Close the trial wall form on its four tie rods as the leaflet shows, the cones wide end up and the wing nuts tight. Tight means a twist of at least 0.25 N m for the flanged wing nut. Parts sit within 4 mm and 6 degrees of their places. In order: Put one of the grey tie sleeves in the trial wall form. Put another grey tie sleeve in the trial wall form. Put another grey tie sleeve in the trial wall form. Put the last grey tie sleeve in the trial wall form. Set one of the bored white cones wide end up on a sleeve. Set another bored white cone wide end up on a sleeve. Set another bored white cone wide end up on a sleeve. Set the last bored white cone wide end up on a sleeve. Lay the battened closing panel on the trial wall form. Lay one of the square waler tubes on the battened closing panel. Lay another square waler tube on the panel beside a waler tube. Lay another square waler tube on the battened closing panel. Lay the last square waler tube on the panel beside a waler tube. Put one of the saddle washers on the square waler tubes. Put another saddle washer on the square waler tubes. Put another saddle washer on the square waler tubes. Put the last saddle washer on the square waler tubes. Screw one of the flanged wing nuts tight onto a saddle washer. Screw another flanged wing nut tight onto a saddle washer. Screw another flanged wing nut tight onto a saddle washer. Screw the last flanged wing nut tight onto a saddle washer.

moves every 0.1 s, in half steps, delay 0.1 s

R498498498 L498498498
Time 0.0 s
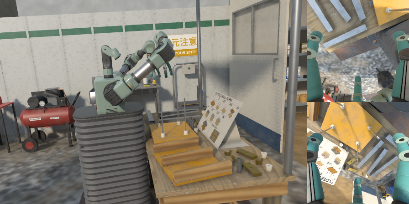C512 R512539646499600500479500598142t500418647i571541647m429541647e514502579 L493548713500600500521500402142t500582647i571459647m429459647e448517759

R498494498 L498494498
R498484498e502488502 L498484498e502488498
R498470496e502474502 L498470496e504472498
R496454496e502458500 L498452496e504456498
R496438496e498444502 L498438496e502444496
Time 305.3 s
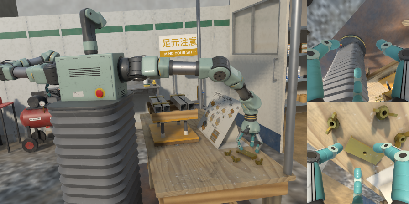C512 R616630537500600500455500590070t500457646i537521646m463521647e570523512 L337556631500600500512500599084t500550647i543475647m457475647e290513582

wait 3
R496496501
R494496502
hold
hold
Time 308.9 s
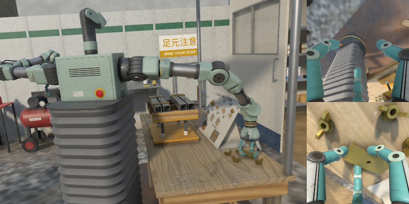C512 R616639537500600500455500589043t500470646i526514646m475514646e571529520 L337556632500600500512500599084t500550647i543475647m457475647e290513582

R496418501500492500500
R491386505500484500500
R486352512500476500500e484440400 Le501502502
R480330517500468500500
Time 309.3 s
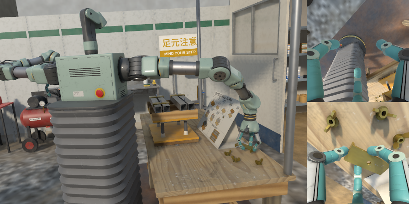C512 R615627538499600500451500587043t500470646i526515646m475514646e570523512 L337556632500600500512500599084t500550647i543475647m457475647e290513582

R474318528500462500500
R465318539500456500500
R452324555500452500500
R442332567500450500500
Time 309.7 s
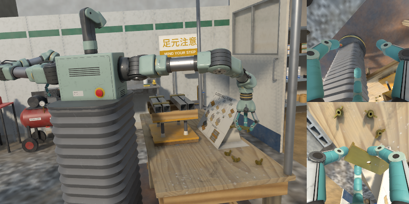C512 R611601542499600499434500575043t500470646i526515646m475515646e567514497 L337556631500600500512500599084t500550647i543475647m457475647e290513582

R427346580500450500500m513497496
R414360593500448500500
R404380606500448500500e512498535
R394396616500446500500i488496496m512496496
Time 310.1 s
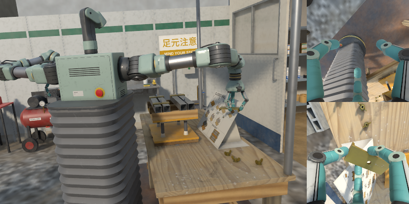C512 R600577555500600499416500555043t500471646i526515646m475515646e566508495 L337556632500600500512500599084t500550647i543475647m457475647e290513582

R388416624500446503500
R382432630500446503500
R379452632500448503500
R376468635498452501500
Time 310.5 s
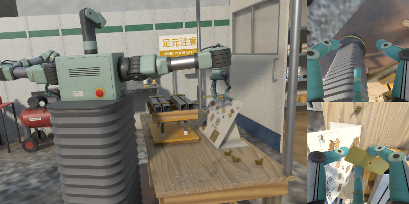C512 R583565575500600498404500528043t500471645i526516646m475515646e569511505 L337556632500600500512500599084t500550647i543475647m457475647e290513582

R375482636500454500500
R375494636501458502500
R379506632501462502500e491550660
R387516623501468502500e483532645
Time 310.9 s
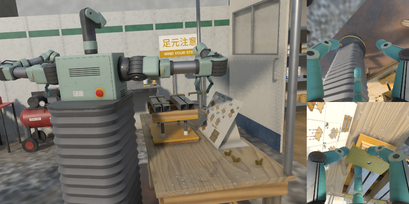C512 R565562596500600498400500504043t500471645i526516646m475515646e572521527 L337556632500600500512500599084t500550647i543475647m457475647e290513582

R410520597500476500500e481518618
R434518571500484500500
R462510539
hold
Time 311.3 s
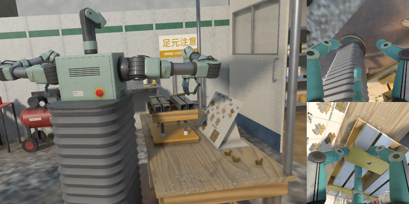C512 R551566612500600498400500490043t500471645i526516646m475515646e569525546 L337556632500600500512500599084t500550647i543475647m457475647e289513582

Rt500505499i487496496m512497497
R499498498
hold
Rm513496496
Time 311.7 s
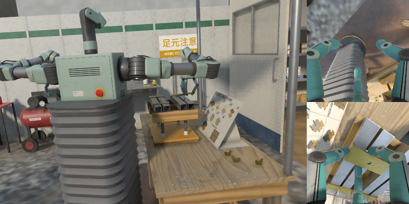C512 R549566613500600498401500490044t500471646i526517646m475516647e569525549 L337556631500600500512500599084t500550647i543475647m457475647e289513582

hold
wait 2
R502498496
hold
hold
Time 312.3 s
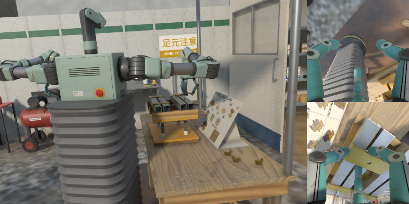C512 R549566613500600498401500490044t500471646i526517646m475516647e568525549 L337556632500600500512500599084t500550647i543475647m457475647e289513582

hold
hold
R500510497504498505500
R503522497505498506500
R503530497507498508500
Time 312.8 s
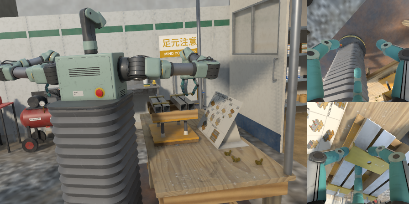C512 R550567613499600499401499489044t500471646i526517646m475516647e569526549 L337556632500600500512500599084t500550647i543475647m457475647e289513582

R503528497505498506500
R502524496
R500518497
hold
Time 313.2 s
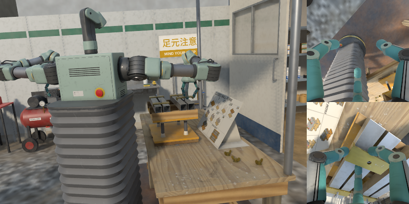C512 R550572613496600501401496488044t500471646i526517646m475516647e569528546 L337556632500600500512500599084t500550647i543475647m457475647e289513582

hold
hold
hold
R500502497
R500504497
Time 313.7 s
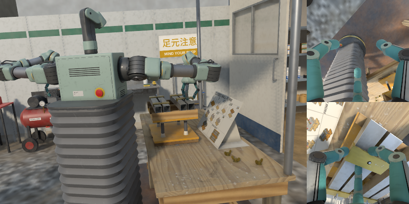C512 R550573613496600501401496488044t500471646i526517646m475516647e569529545 L337556632500600500512500599084t500550647i543475647m457475647e289513582

R500508497
R502508499t500503499i490497497m510497497
R502506499t500501500i497499499m503499499
Rt500499500i501500500m499500500
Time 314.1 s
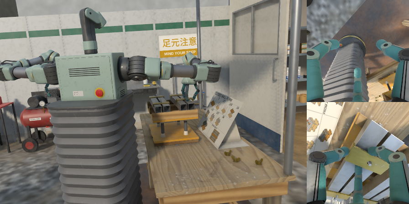C512 R550575613496600501401496488044t500471646i526517646m475516647e569530545 L337556632500600500512500599084t500550647i543475647m457475647e289513582

Rt500498500i502501500m498501500
Rt500496500i502501500m497502500
Rt500492500i506503500m492504500
Ri505502500
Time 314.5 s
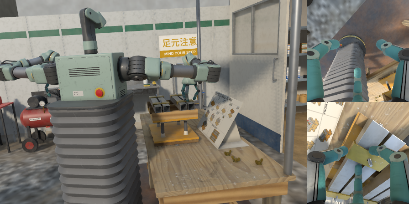C512 R550575613496600501401496488050t500468646i529518646m472518647e569530545 L337556632500600500512500599084t500550647i543475647m457475647e289513582

Rt500495500i504501500
Rm498500499
hold
Rt500499501
R497498497
R495498497
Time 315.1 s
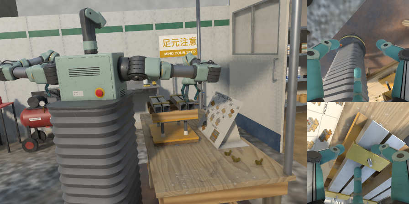C512 R550575613496600501401496488062t500461646i533520646m466519646e569530545 L337556632500600500512500599084t500550647i543475647m457475647e289513582

R489498496
R485498495
R482498495
R483496496
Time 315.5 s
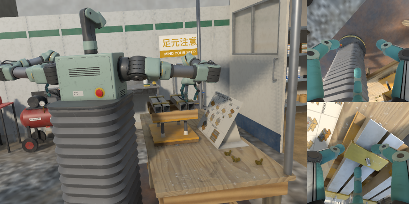C512 R549575613496600501401496488062t500461647i533520646m466519646e569530545 L337556632500600500512500599084t500550647i543475647m457475647e289513582

R487496498
hold
R496498498
hold
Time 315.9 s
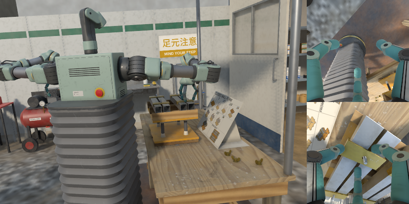C512 R547575613496600501401496488062t500461647i533520646m466520646e569530546 L337556632500600500512500599084t500550647i543475647m457475647e289513582

hold
R503486497 L517496498t500496500i497502500m503502500
R509472498 L538496498500496500500t500495500i496503500m504503500
R514452495 L579496500497488500500t500495500m504503500e533480562
R517440486 L613496499496478501500t500495500i496503500m504503500e549478590
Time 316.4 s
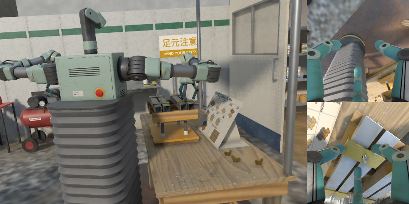C512 R548573613496600501401496488062t500461647i533520646m466520646e569530546 L340556632500600500511500599077t500546647i540477647m460477647e290513583

R508434461499500498500 L635496499494470500500t500496499i495503499m505503499
R496432435499500496500 L639498498494466500500t500488498i485508497m514508497
R485434410 L633500498493462498500t500496499i495502499m504502499
R477440398498500494500 L622502497493462498500t500502501i503498501m497498501
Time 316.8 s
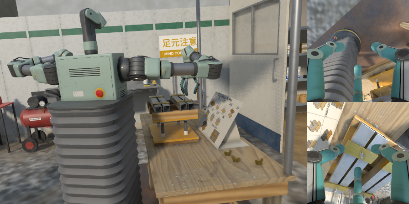C512 R549563607497600501401497488062t500461647i533520646m466519646e570525543 L360556632499600497496503600056t500537646i531482645m469482645e298510597

R478454408 L606502497493464498500t500506501
R482468431499500496500 L592502499493468498500
R489484460 L585502500495470497500i502499500
L584504501495470497500
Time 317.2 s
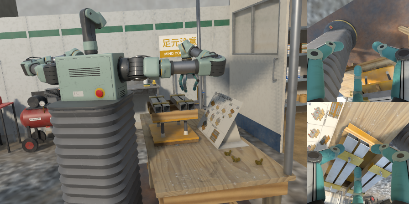C512 R546557594500600500401500488062t500461647i533520646m466519646e571520533 L377556632501600494478506597068t500542646i536479647m464479647e310510611

R498496491 L585504500495468497500
L587504499495466497500
L591504498493464495500
L594504498493462495500
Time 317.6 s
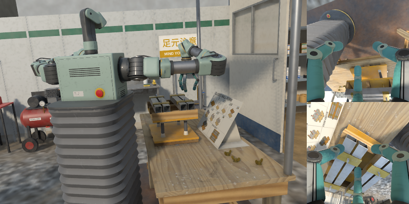C512 R546556593500600500401500488062t500461647i533520646m466519646e572520531 L390557632503600491461510592068t500542646i536479647m464479647e320512620

L585504497495466497500
L571504499495470497500
L561502500497474497500
L558502500496474495500
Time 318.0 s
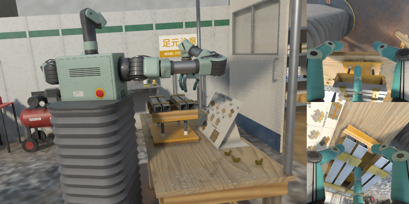C512 R546556592500600500401500488062t500461647i533520646m466519646e572520531 L404558632507599489446513583068t500542646i536479647m464479647e331516627

L561502500496474495500
L562504498496474495500
L562504498496474495500
L561504497496474495500
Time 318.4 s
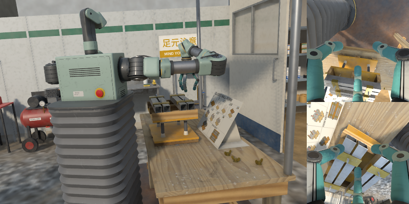C512 R546556592500600500401500488062t500461647i533520646m466519646e572520531 L414559632510599488435516574068t500542646i536479647m464479647e339518631

L558504497497474497500
L557504498497476497500
L555502499499476496500
L557502498498476494500
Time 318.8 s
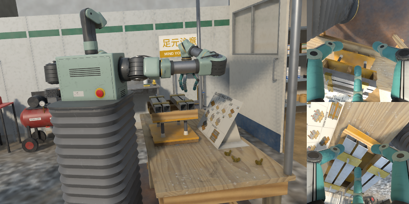C512 R546556592500600500401500488062t500461647i533520646m466519646e572520531 L423560632513598488426518564068t500542646i536479647m464479647e347521634

L560504498498474494500
L562504498498474494500
L561504497498474494500
L558502500499476496500
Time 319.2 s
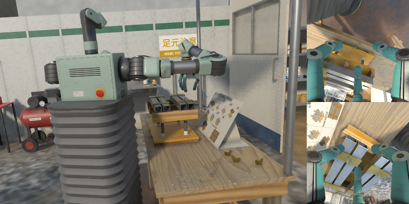C512 R546556592500600500401500488062t500461647i533520646m466519646e572520531 L433561632518598488418521553068t500542646i536479647m464479647e355524635

L552502499499478496500
L548502498497480497500
L551502498499478496500
L553504496499478496500
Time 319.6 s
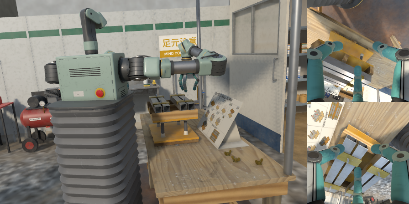C512 R546556592500600500401500488062t500461647i533520646m466519646e572520531 L442561633521597490413523543068t500542646i536479647m464479647e362527636

L554504498499478496500
L554504498499478496500
L548502498499480496500
L546502497499482496500
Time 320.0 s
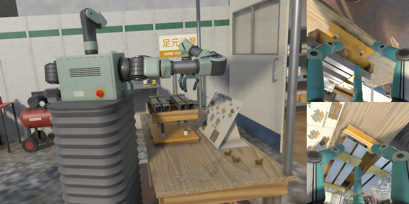C512 R546556592500600500401500488062t500461647i533520646m466519646e572520531 L451562633524597491409525532068t500542646i536479647m464479647e370529637

L548502498499482496500
L552502499499480496500
L558502500499478496500
L560502498500478494500
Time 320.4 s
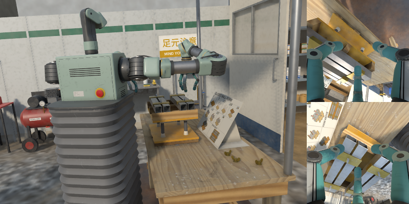C512 R546556592500600500401500488062t500461647i533520646m466519646e572520531 L459563633526596493406527522068t500542646i536479647m464479647e376531637

L560504498500480494500
L558504497500480494500
L560504498500480497500
L562504498500480497500
